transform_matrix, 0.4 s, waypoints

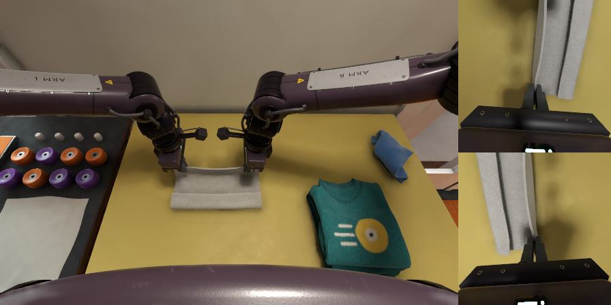R 455 -55 845, 0 11 -99, 100 0 0, 4. L 455 137 846, 1 -11 -99, -100 0 -1, 4. Base. Head 0 56. Camera 127 1 1416, 55 0 -83, 0 -100 0
right matrix: -0.003 1.000 0.000 0.455 0.994 0.003 0.107 -0.055 0.107 0.000 -0.994 0.845; gripper: 0.004
left matrix: -0.004 -1.000 0.011 0.455 -0.994 0.003 -0.109 0.137 0.109 -0.011 -0.994 0.846; gripper: 0.004
base: 0.000 0.000 0.000
head: 0.000 0.979

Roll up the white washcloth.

right matrix: -0.009 0.997 0.082 0.420 0.995 0.001 0.099 -0.055 0.099 0.083 -0.992 0.880; gripper: 0.006
left matrix: -0.012 -0.996 0.088 0.421 -0.994 0.002 -0.106 0.138 0.106 -0.089 -0.990 0.878; gripper: 0.005
